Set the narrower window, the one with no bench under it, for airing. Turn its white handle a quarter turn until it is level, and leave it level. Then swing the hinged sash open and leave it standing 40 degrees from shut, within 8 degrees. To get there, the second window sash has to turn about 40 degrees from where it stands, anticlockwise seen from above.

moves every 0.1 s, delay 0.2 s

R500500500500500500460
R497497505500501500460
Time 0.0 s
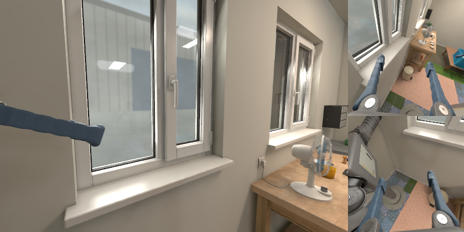C506 R577549286426559532535493593124e651587244 L460516322560538571577497436124e375556301

R493492512500502501460
R486486522501503501500
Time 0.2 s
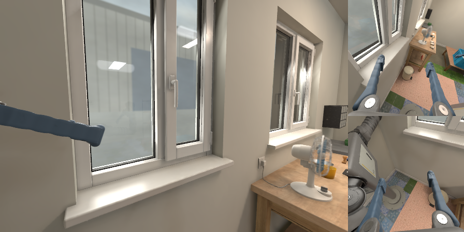C506 R577549286426559532535493593124e651587244 L460516322560538571577497436124e375556301

R480480531502504502500e498477521
R476475538502506502460e493476535
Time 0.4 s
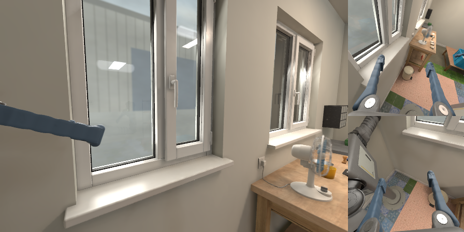C506 R575548289426559533536493593121e652585244 L460516322560538571577497436124e375556301

R472472544502507503471e487476548
R470470548502508503500e482476553
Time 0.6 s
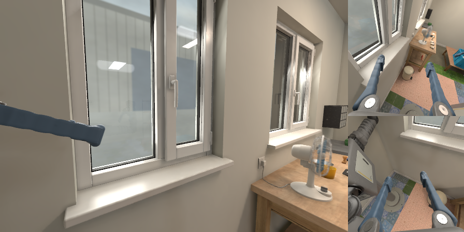C506 R572545294427559535538493592084e652581247 L460516322560538571577497436124e375556301

R468469550503508504500
R468469550503508504500
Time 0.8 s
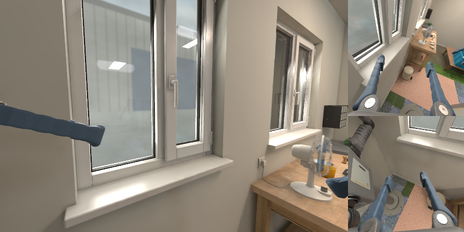C506 R567540302428558539542493590082e650576255 L460516322560538571577497436124e375556301

R469469550503508504500
R469469551503509503500
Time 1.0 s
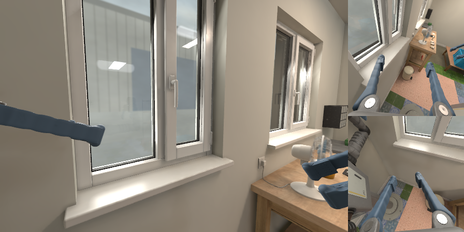C506 R562534311429556543547492588056e647572264 L460516322560538571577497436124e375556301

R469469551503509503500
R469469551503509504500
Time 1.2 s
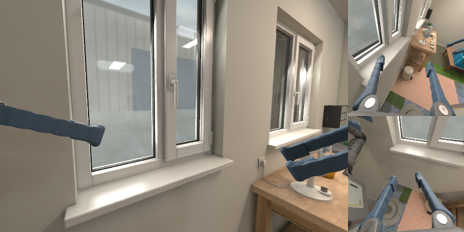C506 R555528322430554547552492585056e640565276 L460516322560538571577497436124e375556301

R469470551503510504500
R470471552503510504500e467478532
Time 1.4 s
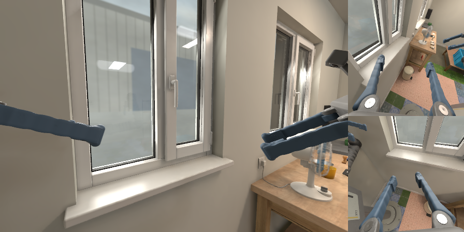C506 R551524329432553551555492583056e638562279 L460516322560538571577497436124e375556301

R470471552504510504500e465479530
R470472552504510504500e464479528
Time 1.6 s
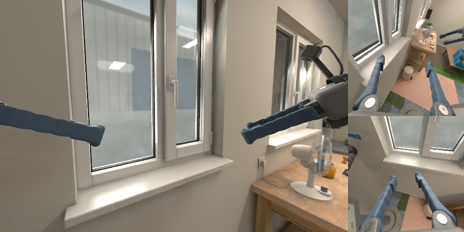C506 R546519338434551555560492580056e632557285 L460516322560538571577497436124e375556301

R470472553504511504500e463478525
R470472553503512504500
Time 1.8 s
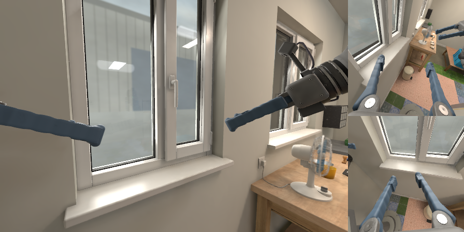C506 R541514347436548560564492576056e626553290 L460516322560538571577497436124e375556301

R470473554504512505500
R471473554504512505500
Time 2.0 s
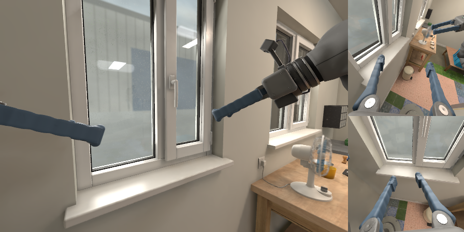C506 R536509356439546564569492572056e620549295 L460516322560538571577497436124e375556301

R471474554504513505500
R472476555504514505500
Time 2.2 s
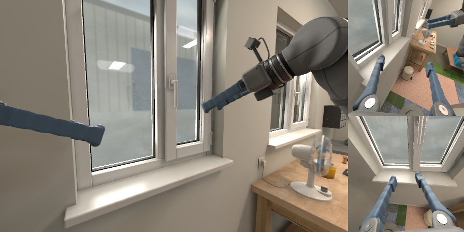C506 R531504365442544569574492567056e613545299 L460516322560538571577497436124e375556301

R472477556504515505500
R473478557505516506500
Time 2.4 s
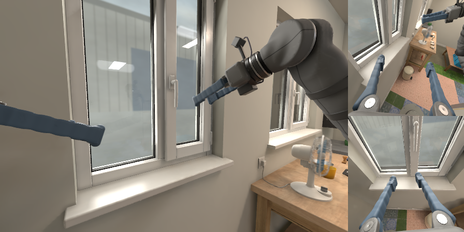C506 R526500375447541574579493561056e606541302 L460516322560538571577497436124e375556301

R474480558505517506500
R477484555505517506500e455481505
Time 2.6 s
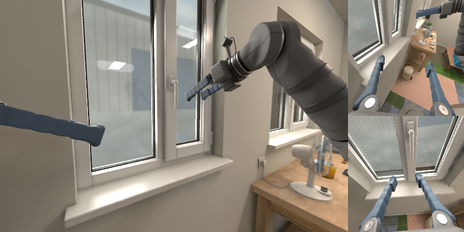C506 R522496385452538579584494553056e598537304 L460516322560538571577497436124e375556301

R480488549505517506500e461479500
R486492540505515505500e469482497
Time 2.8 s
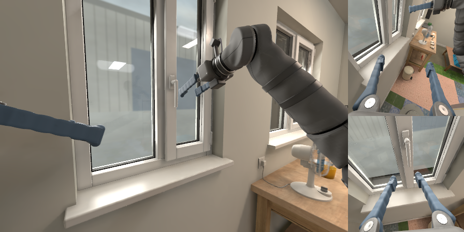C506 R517492395459535584589496545056e590533306 L460516322560538571577497436124e375556301

R490496529504512504500e476488498
R495498518503508503500e485494499
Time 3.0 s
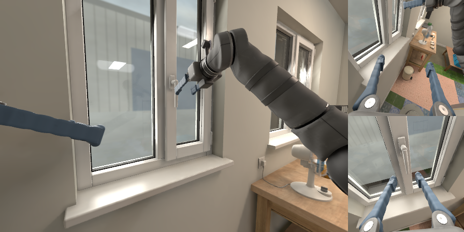C506 R514490403467532589593498536056e582529306 L460516322560538571577497436124e375556301

R497500509e493498500
hold
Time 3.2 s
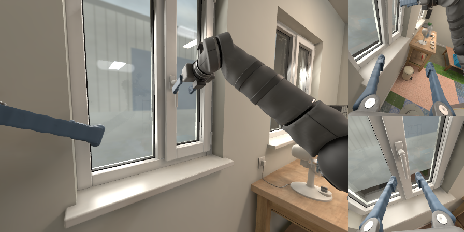C506 R513489408473529592596499529056e577526306 L460516322560538571577497436124e375556301

hold
hold
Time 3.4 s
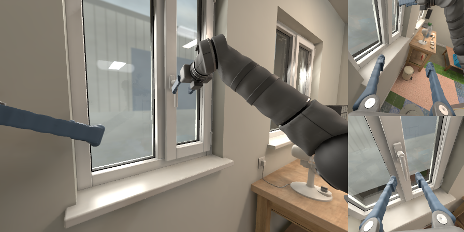C506 R512489409474528593596500527056e575526306 L460516322560538571577497436124e375556301

R500501501
R497505508
R494511517
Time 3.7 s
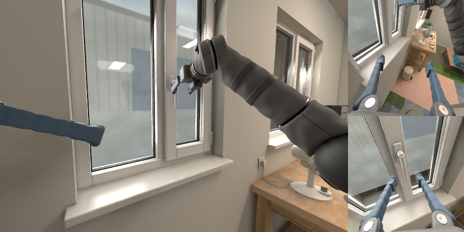C506 R512489409474528593596500527056e575526306 L460516322560538571577497436124e375556301

R490516527
R488519533
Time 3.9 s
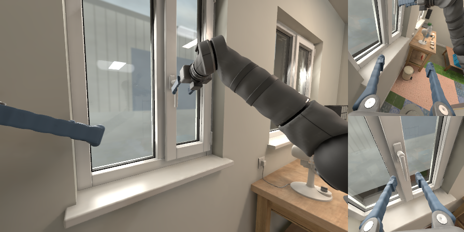C506 R512490410474528593596500527056e575526306 L460516322560538571577497436124e375556301

R488517533
R490514530
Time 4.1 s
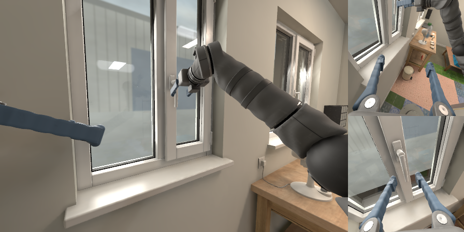C506 R511492414474528593596500527056e572527307 L460516322560538571577497436124e375556301

R493509524
R495507518
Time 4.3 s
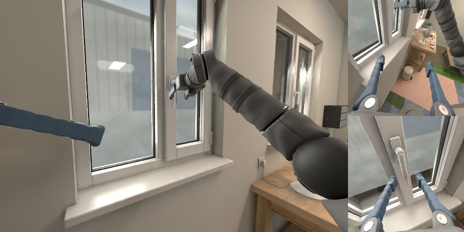C506 R508496420474528592596500527056e566528308 L460516322560538571577497436124e375556301

R497504511
hold
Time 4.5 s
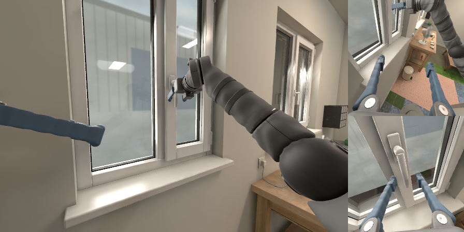C506 R507498425474528592596500527056e560529308 L460516322560538571577497436124e375556301

hold
hold
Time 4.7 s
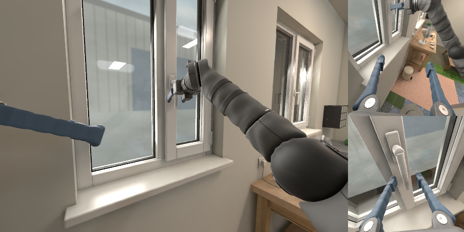C506 R506499428474528592596500527056e557528308 L460516322560538571577497436124e375556301

hold
R500500500500500500460
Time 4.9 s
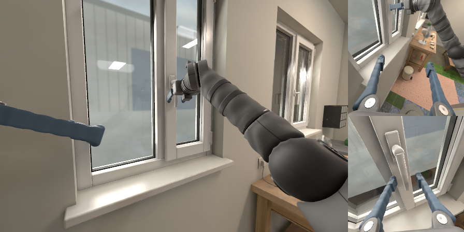C506 R506499428474528593596500527056e556528308 L460516322560538571577497436124e375556301

R500500500500500500460
R500500500500500500460
R500500500500500500460
